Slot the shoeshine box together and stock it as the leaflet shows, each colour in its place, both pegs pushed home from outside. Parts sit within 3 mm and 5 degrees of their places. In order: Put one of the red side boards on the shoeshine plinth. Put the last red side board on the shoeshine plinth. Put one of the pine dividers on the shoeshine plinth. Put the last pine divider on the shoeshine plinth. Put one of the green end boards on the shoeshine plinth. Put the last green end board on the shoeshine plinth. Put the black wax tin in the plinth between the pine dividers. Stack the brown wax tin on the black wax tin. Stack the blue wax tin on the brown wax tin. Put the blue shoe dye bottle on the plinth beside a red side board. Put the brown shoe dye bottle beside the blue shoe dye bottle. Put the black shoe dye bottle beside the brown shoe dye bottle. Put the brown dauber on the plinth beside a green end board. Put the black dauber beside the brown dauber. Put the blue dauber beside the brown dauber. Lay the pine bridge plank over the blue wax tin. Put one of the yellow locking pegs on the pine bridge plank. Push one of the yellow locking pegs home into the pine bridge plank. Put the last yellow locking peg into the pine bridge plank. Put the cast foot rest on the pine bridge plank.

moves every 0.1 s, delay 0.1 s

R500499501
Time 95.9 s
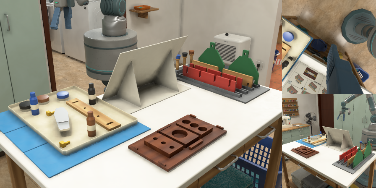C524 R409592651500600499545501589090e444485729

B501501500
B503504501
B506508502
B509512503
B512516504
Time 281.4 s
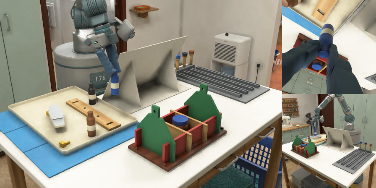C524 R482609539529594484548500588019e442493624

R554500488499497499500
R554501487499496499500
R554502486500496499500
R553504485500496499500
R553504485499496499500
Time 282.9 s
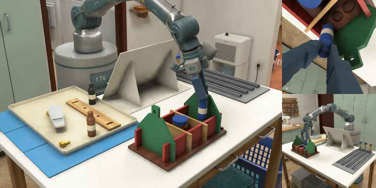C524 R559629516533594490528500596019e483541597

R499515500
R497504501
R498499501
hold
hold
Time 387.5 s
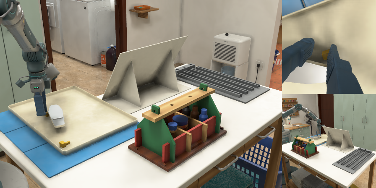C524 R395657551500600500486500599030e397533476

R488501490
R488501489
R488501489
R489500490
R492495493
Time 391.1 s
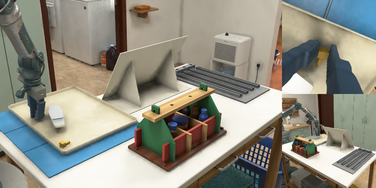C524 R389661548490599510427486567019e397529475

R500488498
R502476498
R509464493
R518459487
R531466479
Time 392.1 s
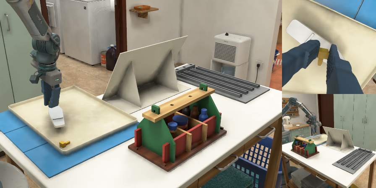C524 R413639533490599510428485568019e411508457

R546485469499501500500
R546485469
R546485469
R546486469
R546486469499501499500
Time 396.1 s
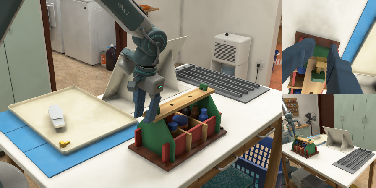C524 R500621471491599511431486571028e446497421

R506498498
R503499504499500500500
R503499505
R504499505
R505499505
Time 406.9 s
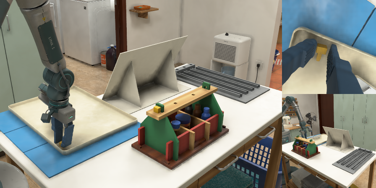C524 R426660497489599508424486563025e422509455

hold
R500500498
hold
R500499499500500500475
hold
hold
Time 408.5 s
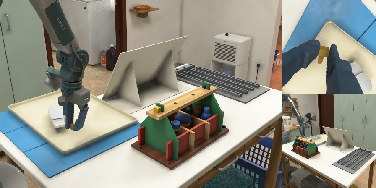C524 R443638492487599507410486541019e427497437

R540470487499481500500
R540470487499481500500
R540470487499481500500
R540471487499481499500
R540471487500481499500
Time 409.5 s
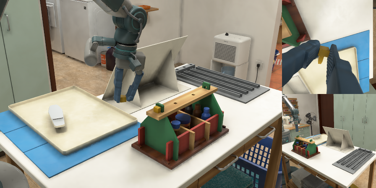C524 R485608479486599497404485477019e437494424

R506494497
hold
R499499500500500500500
hold
hold
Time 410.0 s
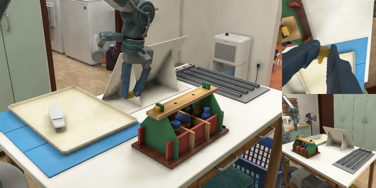C524 R488606478487599496405486472019e437494424

B500498502
B498491507
B496482514
R500499497 B495472522
B494463529
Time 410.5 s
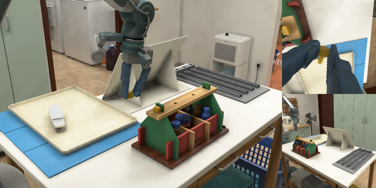C524 R488606477487599495406486469019e440494419

B492455536
B491448542
B490441547
B490436550
B489433553
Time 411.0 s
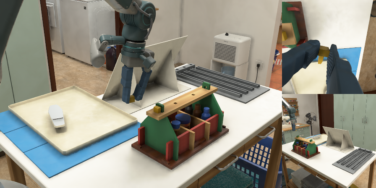C524 R489606468488599493412486456019e451494403

B489432555
B489431555
B489431554
B490434553
B490438550
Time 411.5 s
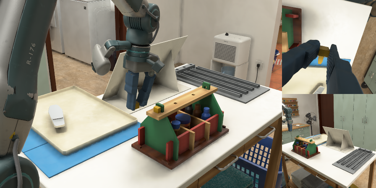C524 R493606456489599491422486439019e469495386

B491443545
B491449540
B492456535
B494465528
B496474521
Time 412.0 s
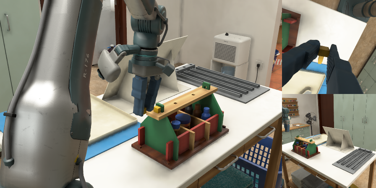C524 R498606448491599490433486428019e483495376

B497484513
B499493506
B502494505
B508487512
B514478521
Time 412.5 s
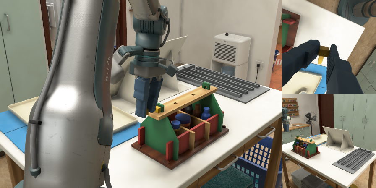C524 R499606448491599489436486425019e487495375

B520469530
B524461538
B529455545
B533450550
B536445554
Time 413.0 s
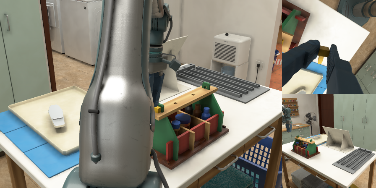C524 R503606459493599488446486417019e502495386

B537443556
B537443557
B537444556
B535446553
B532450549
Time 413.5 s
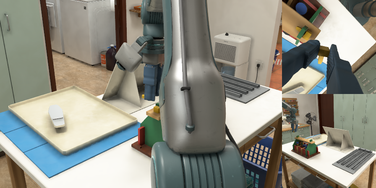C524 R506606477495599487464486408019e519494405

B529455544
B525461537
B519469530
B513479521
B507488512
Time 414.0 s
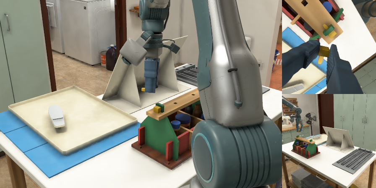C524 R506606489497599486478486404019e528494418

hold
hold
hold
hold
R512499508500495500500
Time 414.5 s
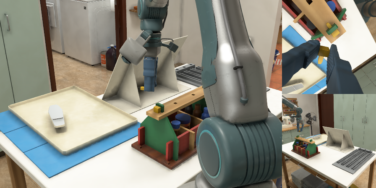C524 R505606490497599486479486403019e529494419

R524499516500490500500
R535499524499485500500
R540500528499482500500
R543500530499481500500
R544500530500482499500
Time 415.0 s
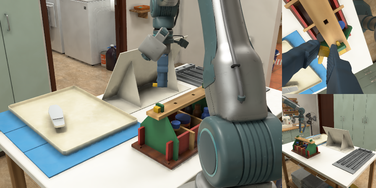C524 R523606503500599484506484401019e534500429

R544499530500482499500
R543499530500481499500
R543500530500481499500
R542500530500481499500
R543499530500481499500
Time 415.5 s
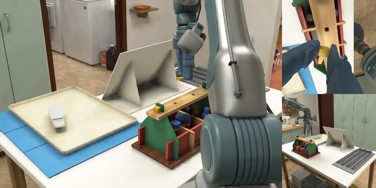C524 R544606518506599484536483408019e542510441

R543499530501481498500
R542500530501481498500
R540501529500482499500
R532509523500486499500
R522518516501490499500
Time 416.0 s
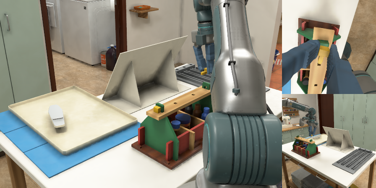C524 R566607535512598486565482426019e551524452

R510522507501494499500
R502521501501498499500
R499517498
R498511498
R499505498
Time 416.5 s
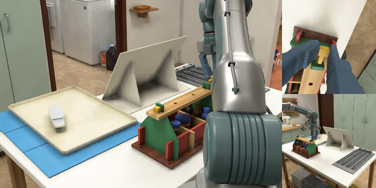C524 R570618538514598488570482431019e552528455

hold
hold
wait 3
R498498498
R497498498
hold
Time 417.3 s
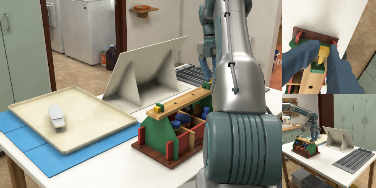C524 R570619538514598488570482431019e552528455

hold
hold
R499502496499500501500
R498505494499500502500
R497505495
R497502496
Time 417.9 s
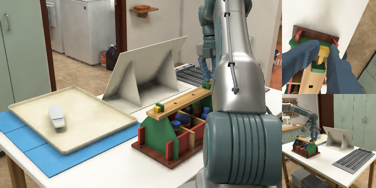C524 R570621537512598487570482431019e552528455

R497501497
R498500497
R498500497
R498500497
R497500496
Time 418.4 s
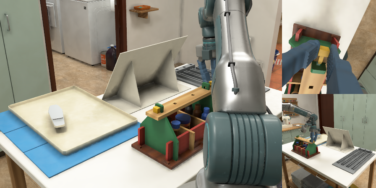C524 R569621536512598487570483431019e552527454

R497500496
R497500496
hold
hold
hold
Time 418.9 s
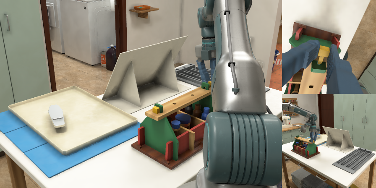C524 R568621535512598487570483431019e551527454

hold
R498499497
R497499496
R497499496
R497499496
R497499497
hold
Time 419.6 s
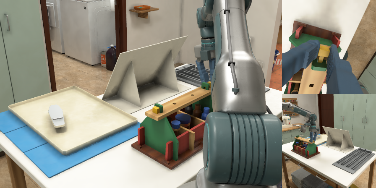C524 R567621534512598487570482431019e551526453

hold
hold
R499499498500500500514
R499499498500500500509
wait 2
R501498499
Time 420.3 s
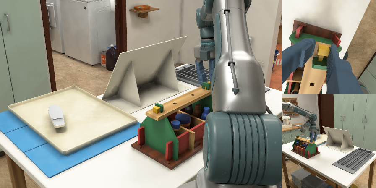C524 R566622534512598487570482431028e551526453

R502498499
R507497503
R513498510
R510498515501501500500
R498498517503501501500
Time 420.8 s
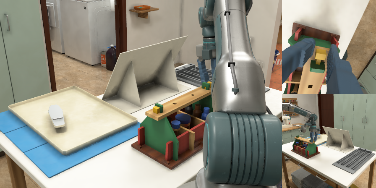C524 R570621537512598487570482431028e553530456

R489498512503501501500
R490498503
R494499496
R495498494501500500500
R493498493
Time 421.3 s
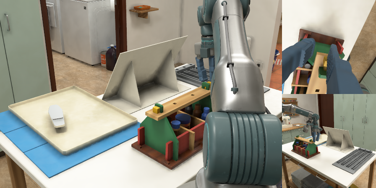C524 R567621541511599489569485429028e551531456

R492498492
R493498492
R494499493
R496499495
hold
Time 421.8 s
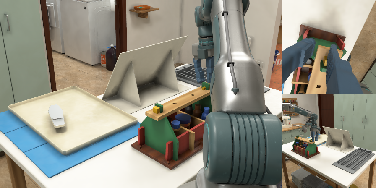C524 R564621538511599490569485429028e550527454

R500498500
R502498502
R507492499
R513483491
R512480489
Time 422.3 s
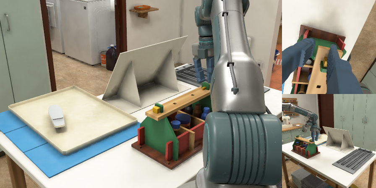C524 R566619538511599490569485429028e551526453

R506488493
hold
R499500499
hold
R499495498
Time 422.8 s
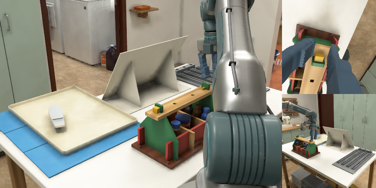C524 R569616536510599490569485429028e552524452

R499492498
R497484497500502500540
R493472494500504500540
R485469488500508500540
R476479481501514500527
